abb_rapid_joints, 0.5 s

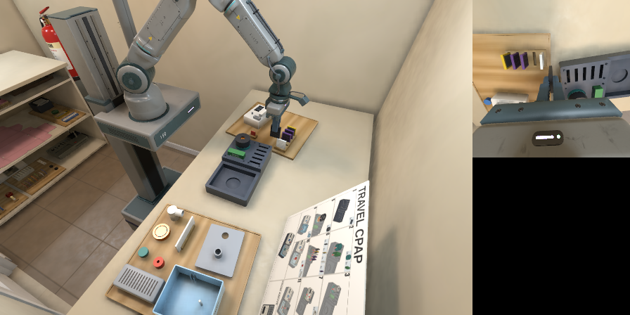R joints -27 39 -19 100 17 44 3, 573 118 134, 0 0 -100, -6 -100 0, 6. Torso joints 536. Base. Camera 749 -572 679, -32 63 -71, 90 43 -2
MoveAbsJ [-27.0,38.5,-19.2,99.8,17.2,44.4,3.0], vmax, fine, tool0;
g_MoveTo 6.2;
Set_torso [536.4];
Set_base [0.0,0.0,0.0];

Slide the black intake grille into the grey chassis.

MoveAbsJ [-21.7,36.5,-17.1,108.1,17.0,37.7,-6.1], vmax, fine, tool0;
g_MoveTo 7.1;
